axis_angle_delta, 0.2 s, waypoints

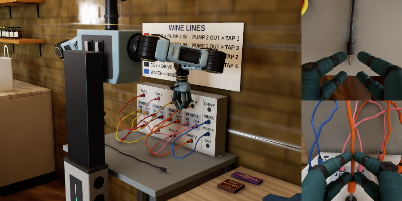R 403 -120 255, 3 0 -100, -5 100 0, 0, tips 19 -6 132, 19 10 132, -19 10 131, -19 -8 131. L 178 339 70, 0 0 -100, -100 -1 0, 15, tips 19 16 131, 19 -16 131, -19 -15 131, -19 16 131. Base. Camera -906 -1302 663, 66 72 -21, 74 -68 1

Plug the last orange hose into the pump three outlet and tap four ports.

right position: 1.0 0.0 -0.1; rotation: 0.46 -0.05 0.88 0.1; gripper: 0.0; thumb: 0.0 0.8 -0.3; index: 0.0 -1.1 -0.4; middle: 0.0 -0.9 -0.3; ring: 0.0 0.7 -0.3
left position: 0.0 0.0 0.0; rotation: 0.08 -0.18 -0.98 0.1; gripper: 1.5; thumb: 0.0 0.0 0.0; index: 0.0 -0.1 0.0; middle: 0.0 0.0 0.0; ring: 0.0 0.0 0.0
base: 0.0 0.0 0.0
